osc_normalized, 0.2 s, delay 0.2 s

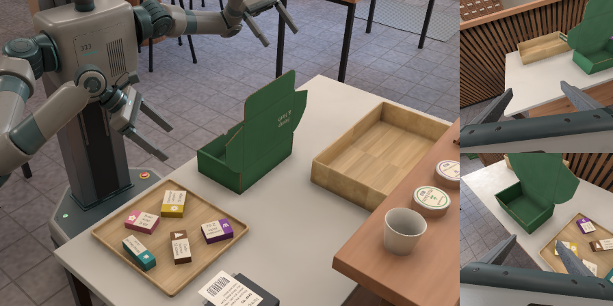R 588 -87 142, 37 53 -77, 73 -68 -12, 106. L 422 531 208, 82 0 -57, -5 -100 -7, 128. Base. Camera 1516 -673 927, -60 53 -61, 66 75 -1

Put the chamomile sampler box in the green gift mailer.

[0.166, -0.115, -0.118, -0.111, 0.032, 0.002, -0.58, 0.000, 0.000, 0.000, 0.000, 0.000, 0.000, -1.00, 0.000, 0.000, 0.000]
